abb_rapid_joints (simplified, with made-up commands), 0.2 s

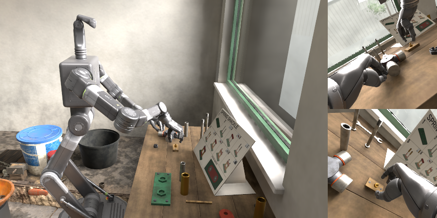R joints 59 36 -80 96 29 -72 75, 524 -152 56, 0 0 -100, 99 -14 0, 27, tips 15 17 125, 15 75 125, 6 43 74, -10 40 66, -21 39 60. L joints 27 40 -68 104 -28 -31 88, 456 58 24, 43 -36 -83, -80 27 -53, 0, tips 14 -40 123, 23 -49 125, 6 -49 125, -10 -41 60, -21 -40 54. Torso joints 391. Base. Camera 295 -1534 739, 10 94 -33, 99 -10 3
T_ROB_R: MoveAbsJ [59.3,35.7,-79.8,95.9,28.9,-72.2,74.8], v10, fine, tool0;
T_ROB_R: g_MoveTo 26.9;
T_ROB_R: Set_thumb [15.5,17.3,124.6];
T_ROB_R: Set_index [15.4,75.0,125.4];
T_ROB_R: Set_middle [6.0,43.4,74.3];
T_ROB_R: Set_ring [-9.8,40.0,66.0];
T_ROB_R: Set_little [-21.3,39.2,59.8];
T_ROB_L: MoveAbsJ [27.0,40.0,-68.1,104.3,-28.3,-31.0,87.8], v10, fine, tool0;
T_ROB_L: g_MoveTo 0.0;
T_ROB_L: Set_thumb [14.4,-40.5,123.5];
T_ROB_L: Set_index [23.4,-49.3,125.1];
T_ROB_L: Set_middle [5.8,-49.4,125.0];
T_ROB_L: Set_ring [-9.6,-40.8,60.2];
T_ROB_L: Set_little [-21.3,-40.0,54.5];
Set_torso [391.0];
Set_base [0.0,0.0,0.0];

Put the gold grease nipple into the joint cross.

T_ROB_R: MoveAbsJ [58.7,35.4,-79.9,95.2,28.3,-71.4,75.0], v40, fine, tool0;
T_ROB_R: g_MoveTo 15.8;
T_ROB_R: Set_thumb [15.5,25.6,124.6];
T_ROB_R: Set_index [15.4,67.5,125.5];
T_ROB_R: Set_middle [5.8,43.2,74.5];
T_ROB_R: Set_ring [-9.8,40.0,65.8];
T_ROB_R: Set_little [-21.1,39.0,59.0];
T_ROB_L: Set_thumb [14.4,-43.0,122.1];
T_ROB_L: Set_index [23.6,-47.8,124.1];
T_ROB_L: Set_middle [5.4,-48.8,124.9];
T_ROB_L: Set_ring [-9.7,-41.0,60.0];
T_ROB_L: Set_little [-20.9,-40.0,54.5];
